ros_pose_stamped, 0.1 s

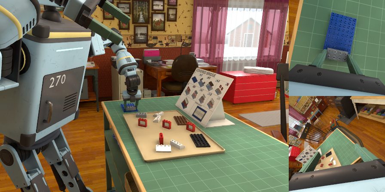R 457 -256 510, 74 40 -54, 20 -90 -39, 110. L 154 572 31, -22 36 -91, 85 52 0, 63. Base. Camera 692 -797 501, -30 92 -26, 95 31 0
right_pose: {position: {x: 0.4569, y: -0.2562, z: 0.5102}, orientation: {x: -0.878, y: -0.004, z: -0.423, w: 0.223}}
right_gripper: {position: 0.1100}
left_pose: {position: {x: 0.1544, y: 0.5716, z: 0.0311}, orientation: {x: -0.477, y: -0.852, z: -0.105, w: 0.189}}
left_gripper: {position: 0.0627}
base: {forward: 0.0000, left: 0.0000, turn_left: 0.000}

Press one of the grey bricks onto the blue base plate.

right_pose: {position: {x: 0.4573, y: -0.2545, z: 0.5108}, orientation: {x: -0.878, y: -0.005, z: -0.423, w: 0.223}}
left_pose: {position: {x: 0.1543, y: 0.5719, z: 0.0212}, orientation: {x: -0.479, y: -0.854, z: -0.097, w: 0.180}}
left_gripper: {position: 0.0527}
base: {forward: 0.0000, left: -0.0001, turn_left: 0.000}
